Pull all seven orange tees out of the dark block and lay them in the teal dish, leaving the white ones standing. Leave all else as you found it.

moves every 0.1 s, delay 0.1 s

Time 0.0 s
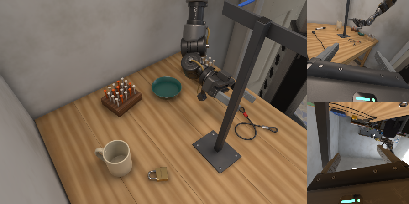C548 R566628360566507425567542562110e536567450 L676630340405507532531496595110e766569356

hold
R500503500 L500503500
R500510500e501510500 L500510500e499510500
R500517500e500518500 L500517500e500518500
R500521500e498521501 L500522500e502522499
R500517500e498518501 L500517499e502518499
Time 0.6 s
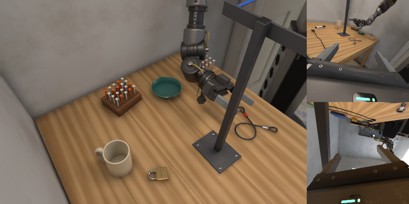C548 R567633360566507425567542562110e537571450 L676635340405507532532496595110e766573356

R500511500e499511500 L500511501e501511499
hold
hold
hold
hold
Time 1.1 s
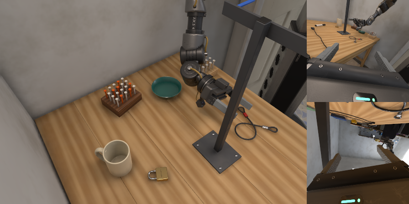C548 R566637360566507425567542562110e536576450 L676639340405507532531496595110e766578356

hold
R500500501500504500500
R499499502500508499497
R498498502499512498500
R497497502499515498495
R496497503500518497500
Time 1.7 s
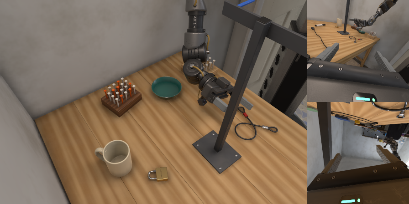C548 R566637360558506419573541555107e536576453 L676639340405507532531496595110e766578356

R495496503500520496497
R495497503500521495500
R495496503500521494500
R494496504500520493500
R494496504499520492495
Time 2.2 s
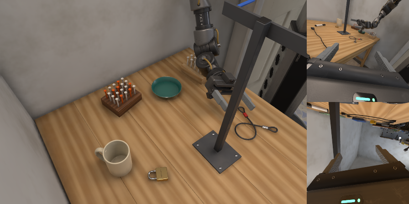C548 R564635362529503404589535528102e538579462 L676639340405507532531496595110e766578356

R493496504499520492500
R494496504500520491496
R492495504500521489500
R493496505499521488496
R492496505499521487500
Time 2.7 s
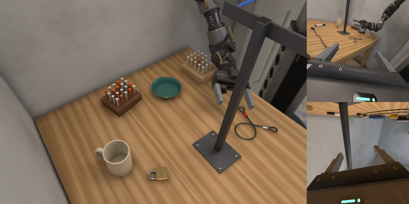C548 R560633364494501400598521494093e545586468 L676639340405507532531496595110e766578356

R491496505499520486496
R489495506499520484500
R488496507499520482494
R487495507498520481500
R486495508497520479494e521515507
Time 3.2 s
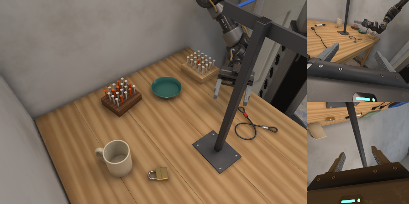C548 R554631367457506410590491457079e555595471 L676639340405507532531496595110e766578356

R484495509497520477500e524515512
R481495510497520476493e523513512
R479495511497520475500e517509508
R477496511496520473492e516508507
R475496512496519473500e510505505
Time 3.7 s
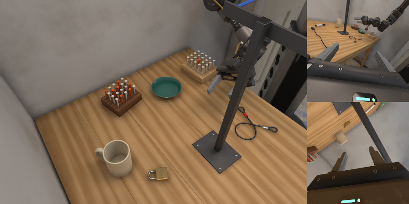C548 R547628372436521426563460434066e564600475 L676639340405507532531496595110e766578356

R474497513496519473493e503502500
R472497514496520474500e495498496
R470498514496521474491
R467500515496523476500
R464501516495525477490
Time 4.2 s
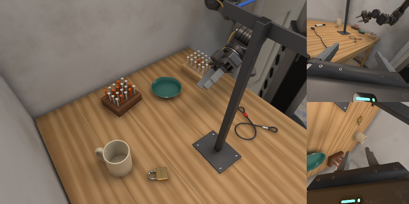C548 R533627379430547446513435425042e564600476 L676639340405507532531496595110e766578356

R461503517492528479500
R458504517490530481490
R456506519486533483500
R456507519483534487500
R457508518479534490500
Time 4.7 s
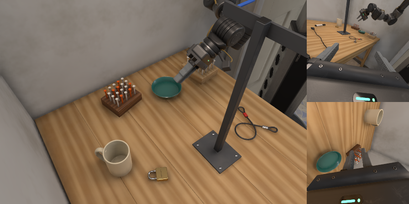C548 R514629388430566471455429446022e564600473 L676639340405507532531496595110e766578356

R458508517476534493500
R461510517473534494500
R463509515471534495500
R466509514470533496500
R468509513469532497500
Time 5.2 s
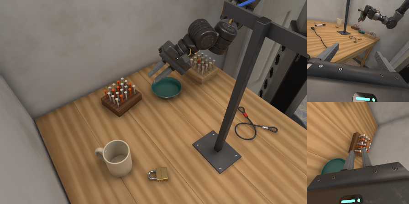C548 R494633397427567485432428514022e580610461 L676639340405507532531496595110e766578356

R471509512468532497500
R473508512468532497500
R475508511468532496500
R476508510468531496500
R478508509471529497500
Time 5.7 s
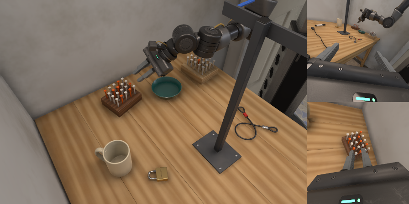C548 R479638404425565491456459580022e588611443 L676639340405507532531496595110e766578356

R482506508474526497500
R487504506480521497500
R491502504486515498500
R495501503
R498500502498503500500
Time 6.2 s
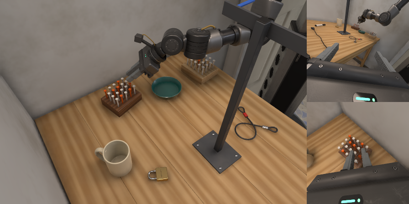C548 R471642408425566495492498600022e586607429 L676639340405507532531496595110e766578356

hold
hold
hold
R500507499e501500497
R499515499e502500498
R500518499500499500500e501500499
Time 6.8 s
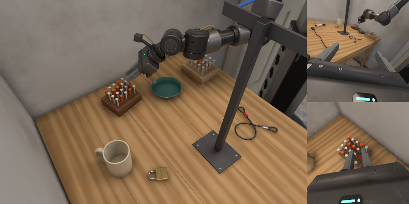C548 R471643408425566496495500600022e586607428 L676639340405507532531496595110e766578356

R500515500
R501510499
R501506500
R500502500
hold
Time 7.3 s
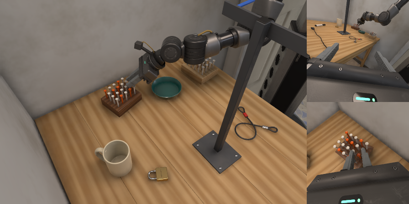C548 R471649408425566496494500600022e586607428 L676639340405507532531496595110e766578356

hold
R500500500500500500478
hold
hold
hold
R500499500
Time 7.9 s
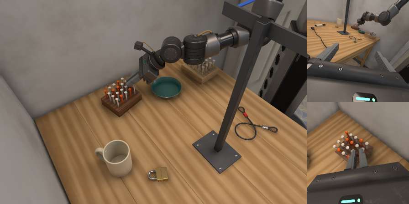C548 R471650408425566496494500600009e586607428 L676639340405507532531496595110e766578356

R500493500
R500484500
R500470500
R500460500
R500458500
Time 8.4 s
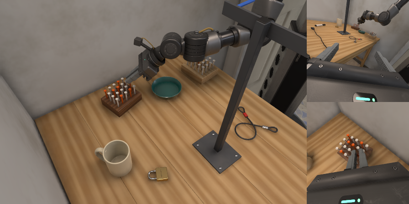C548 R471644408425566496494500600009e586607428 L676639340405507532531496595110e766578356

R500465500
R500479500
hold
hold
hold
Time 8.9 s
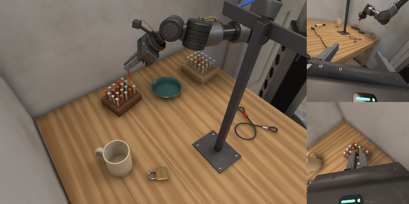C548 R471630408425566496494500600009e584606427 L676639340405507532531496595110e766578356

R508500501506495502500
R518500501512488504500
R530503500519482505500
R537504500522479506500
R543509501525477506500
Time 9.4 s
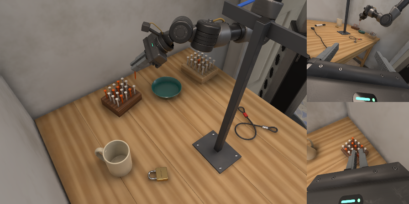C548 R481630408422563494474476593009e592611437 L676639340405507532532496595110e766578356

R544514501526477505500
R543521501527478504500
R539527500527479504500
R535534500528479503500
R528539500528479501500
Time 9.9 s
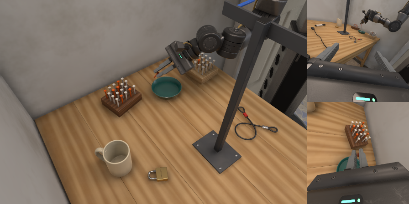C548 R500640407421561493448440561009e602615452 L676639340405507532531496595110e766578356

R520540501528480500500
R513538500528480500500
R508533500528479498500
R504526500527480497500
R502517501522484497500
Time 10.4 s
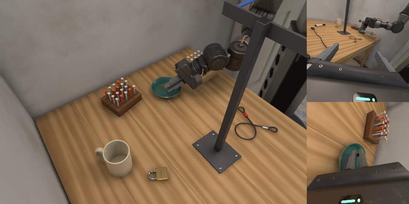C548 R508658407424565496435425505009e602615460 L676639340405507532531496595110e766578356

R501511501515490498513
R501505500507495499500
R500501499502498499500
hold
hold
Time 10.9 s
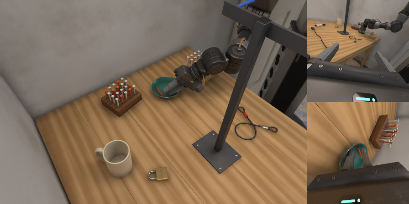C548 R509662407427568499433428482022e597614461 L676639340405507532531496595110e766578356

hold
R500494500493505501500
R498488500486510502500
R495480499479516503500
R490474498474519503500e514502489
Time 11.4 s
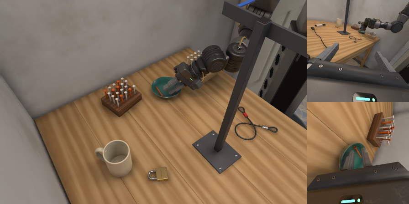C548 R508659407425567497434425497022e599614461 L676639340405507532531496595110e766578356

R483471495471521502500
R476473494471520501500
R469477493472521500500
R467482493473520498500
R465486492473521498500
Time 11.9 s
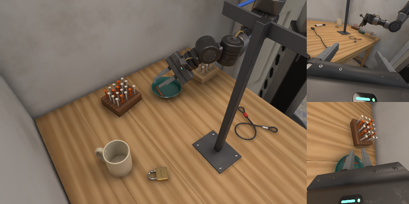C548 R497646405421562493446436555022e601615453 L676639340405507532531496595110e766578356

R464490492473521497500
R464493492473521496500
R464496493473522495500
R468500493474523494500
R473501494475522494500
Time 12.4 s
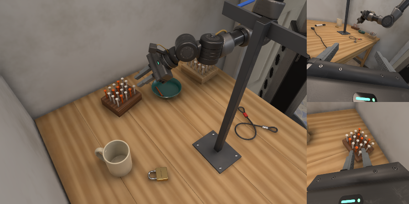C548 R479643402422563494472475593022e592611436 L676639340405507532531496595110e766578356

R480501496481518495500
R487501498487513497500
R494501499494507498500
hold
R500500501500500500500
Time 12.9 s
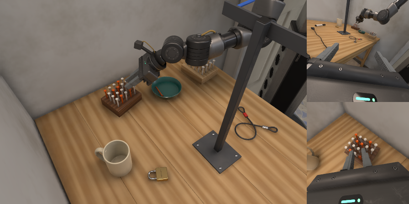C548 R471643400425566496495500600022e585605424 L676639340405507532531496595110e766578356

hold
hold
R500506500
R500512500
R500514501
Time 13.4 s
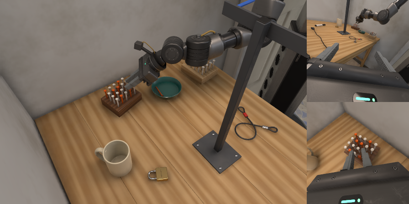C548 R471645400425566496495500600022e585605424 L676639340405507532531496595110e766578356

R500511500
R500508500
R500505500
hold
hold
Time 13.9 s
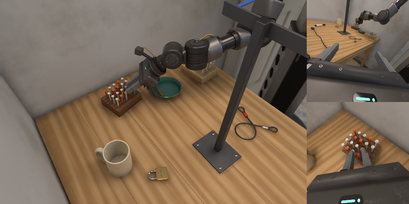C548 R471650401425565496494500600022e585606425 L676639340405507532531496595110e766578356

hold
R500500500500500500478
hold
hold
R500499500
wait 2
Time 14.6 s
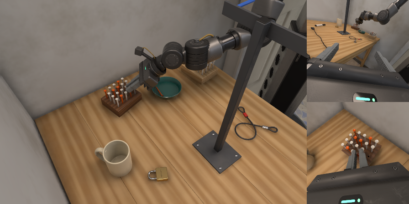C548 R471650401425565496494500600009e585606425 L676639340405507532531496595110e766578356

R501496500
R501489500
R500478500
R500465500
R500459500
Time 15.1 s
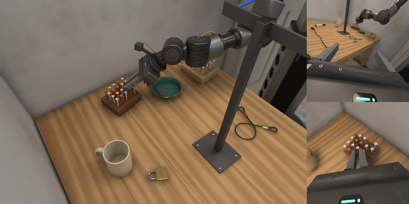C548 R471644401425565496494500600009e585606425 L676639340405507532531496595110e766578356

R500460500
R499472500
R499486500
hold
hold
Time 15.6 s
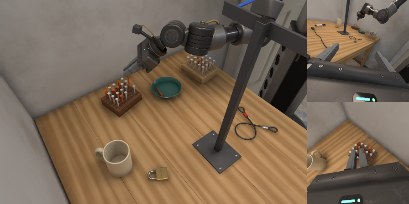C548 R471629400425565496494500600009e583604423 L676639340405507532531496595110e766578356

R508501502506494502500
R518501504512488503500
R529503507518482505500e523517529
R536504508522479506500
R542509509525478506500
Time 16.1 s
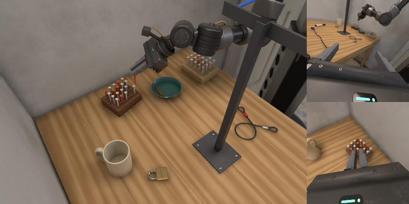C548 R479630402423563494477481595009e588608430 L676639340405507532532496595110e766578356

R544514510527478505500
R542521510527478504500
R538526509527479504500
R533534508528479503500
R528538506528479502500
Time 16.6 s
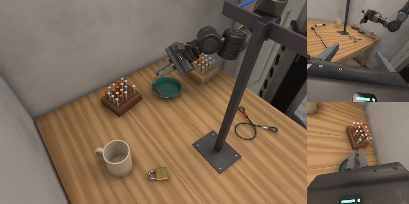C548 R500640406421561493448441562009e602615450 L676639340405507532531496595110e766578356

R520541504528479500500
R513538502528480499500
R507533502528480498500
R504526501527481497500
R502517501522484497500
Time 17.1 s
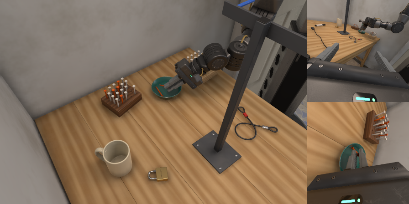C548 R508659407425566497434425499009e600615460 L676639340405507532531496595110e766578356

R501510500515489498513
R501505500507495499500
hold
hold
R500500500
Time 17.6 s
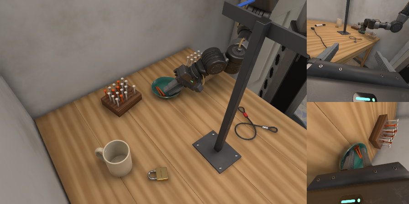C548 R509662407427568499433427483022e598614461 L676639340405507532531496595110e766578356

hold
hold
R499493500493505501500
R497486499486510502500
R492477497479515502500
R486472494474518502500
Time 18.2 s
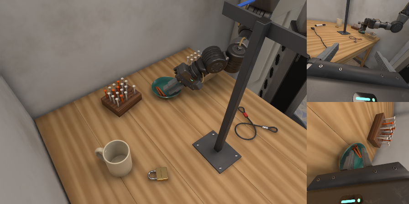C548 R508660407426567497434426494022e599615461 L676639340405507532531496595110e766578356

R476470491471520502500
R469474488472520501500
R463478486472520500500
R460483485472521499500
R460488485472521498500
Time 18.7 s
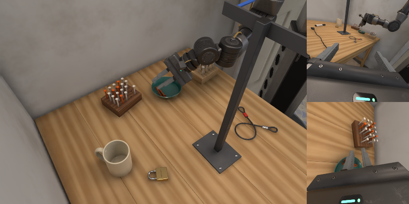C548 R496646403421562493444434549022e598614451 L676639340405507532531496595110e766578356

R460491484473521497500
R459495485473521496500
R459497485473521496500
R464500487474522495500
R469501489476522494500
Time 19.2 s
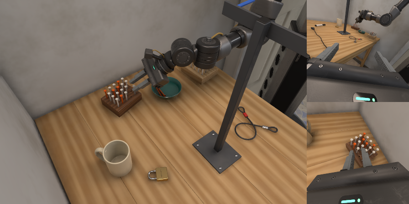C548 R475643396421561493469470590022e587608431 L676639340405507532531496595110e766578356

R478502492481518495500
R485501495487513497500
R493501497494506498500
R498499499498502499500
hold
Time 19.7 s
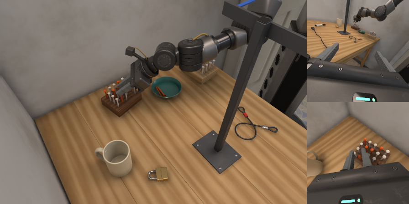C548 R464643392423564496494500600022e578600418 L676639340405507532531496595110e766578356

hold
hold
R500507501
R499513501
R499514501
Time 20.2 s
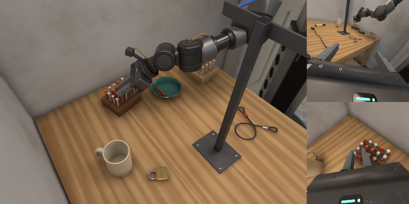C548 R464645392424564496494500600022e577600418 L676639340405507532531496595110e766578356

R500512500
R501508500
R501505500
hold
hold
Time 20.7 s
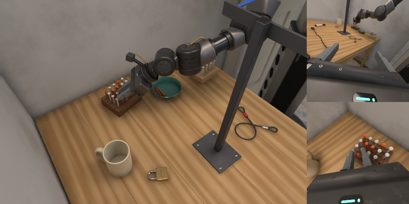C548 R464650392424564496494500600022e577600419 L676639340405507532531496595110e766578356

hold
R500500500500500500478
hold
hold
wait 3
R500496500
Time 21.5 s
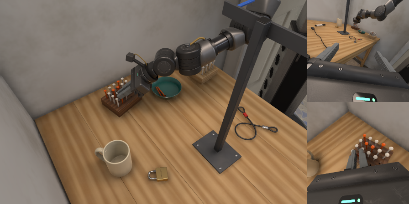C548 R464650392424564496494500600009e577600419 L676639340405507532531496595110e766578356

R500489500
R500477500
R500465500
R500459500e502497492
R500461500
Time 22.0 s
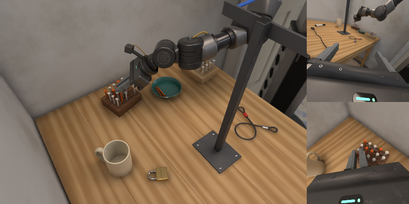C548 R464639392424564495494500600009e578600418 L676639340405507532531496595110e766578356

R500472500
R499486500
hold
hold
hold
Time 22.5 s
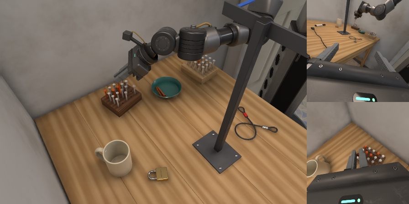C548 R464630392424564496494500600009e577599416 L676639340405507532531496595110e766578356

R510500504506494502500
R520500508512488503500
R532502513518483505500
R539503515522480506500
R546508518526478506500
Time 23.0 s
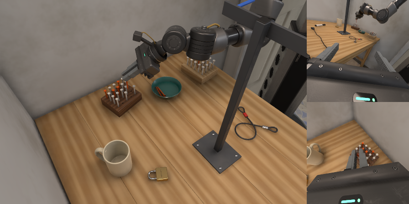C548 R475630396421561494474477594009e587607427 L676639340405507532532496595110e766578356

R548512519527478505500
R548518518527478504500
R546524518527479503500
R542532517528480502500
R536538515528480501500
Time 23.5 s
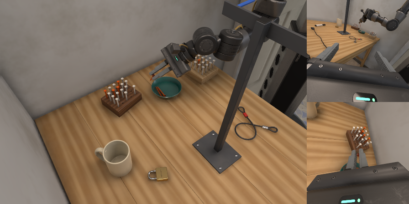C548 R497638404421561492449441563009e599614447 L676639340405507532532496595110e766578356

R529543511529479500500
R519542507528480499500
R511536504528480498500
R506529502527481497500
R502519501521485497500
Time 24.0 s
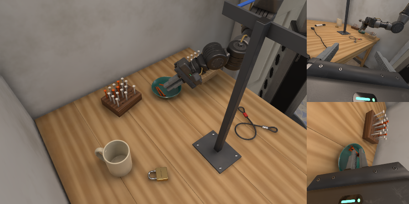C548 R508659408425566497434425501009e601615460 L676639340405507532531496595110e766578356

R501513501515489498513
R501506501508494499500
hold
R500499500
hold
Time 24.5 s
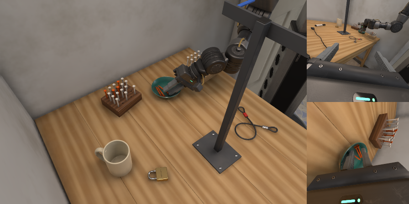C548 R509662408427568499433427484022e598614461 L676639340405507532531496595110e766578356

hold
hold
R499493500493505501500
R497486500486510502500
R491477500478515502500
R483472500474518502500
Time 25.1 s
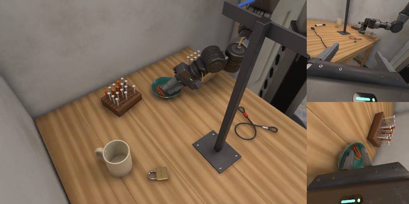C548 R508660408425567497434425495022e599615461 L676639340405507532531496595110e766578356

R472470501472520502500
R465474501472520501500
R459479501472521500500
R456484501472521499500
R455487502472520498500e484495470
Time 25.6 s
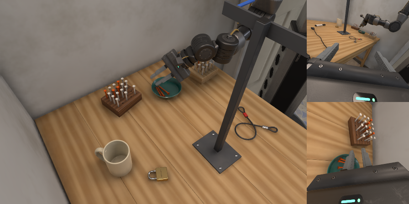C548 R494647409422562493444434550022e598615455 L676639340405507532531496595110e766578356

R454491503473520497500
R454494502473521496500
R455497502473522496500
R459499502474523495500
R466502502476522494500
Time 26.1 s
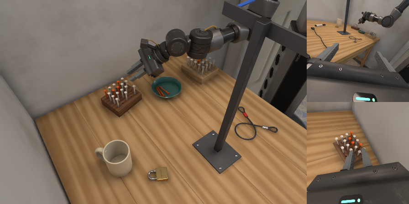C548 R471642410421561493469471590022e586610439 L676639340405507532531496595110e766578356

R475501502481517495500
R484501502487512496500
R492500501494506498500
hold
R500500500500501500500
